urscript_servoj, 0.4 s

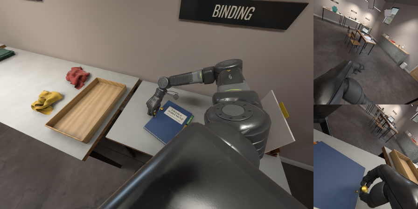R joints 60 68 -90 97 117 -52 -86, 346 -291 848, 0 0 -100, -7 100 0, 14, tips 15 33 124, 24 59 125, 6 63 125, -10 43 55, -22 42 50. L joints 51 130 -1 139 -97 100 -24, 235 466 1393, 84 28 -47, 34 -94 6, 96, tips 15 12 123, 21 -106 124, 4 -106 125, -13 -107 122, -28 -104 102. Torso joints 372. Base. Head -41 53. Camera 46 -49 1456, 45 -39 -80, -65 -76 0
servoj([1.0438, 1.1935, -1.5742, 1.6852, 2.0397, -0.9123, -1.4933]) # right
rq_move(219) # right
set_thumb([0.015, 0.033, 0.124]) # right
set_index([0.024, 0.059, 0.125]) # right
set_middle([0.006, 0.063, 0.125]) # right
set_ring([-0.010, 0.043, 0.055]) # right
set_little([-0.022, 0.042, 0.050]) # right
servoj([0.8980, 2.2638, -0.0158, 2.4268, -1.6960, 1.7409, -0.4186]) # left
rq_move(0) # left
set_thumb([0.015, 0.012, 0.123]) # left
set_index([0.021, -0.106, 0.124]) # left
set_middle([0.004, -0.106, 0.125]) # left
set_ring([-0.013, -0.107, 0.122]) # left
set_little([-0.028, -0.104, 0.102]) # left
set_torso([0.372])
set_base([0.000, 0.000, 0.0000])
set_head([-0.7137, 0.9233])

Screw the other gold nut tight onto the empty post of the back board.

servoj([1.0299, 1.1903, -1.5779, 1.6759, 2.0354, -0.9045, -1.5015]) # right
rq_move(254) # right
set_thumb([0.016, 0.045, 0.121]) # right
set_index([0.023, 0.054, 0.123]) # right
set_middle([0.006, 0.056, 0.123]) # right
set_base([0.000, 0.000, 0.0003])
set_head([-0.7113, 0.9231])
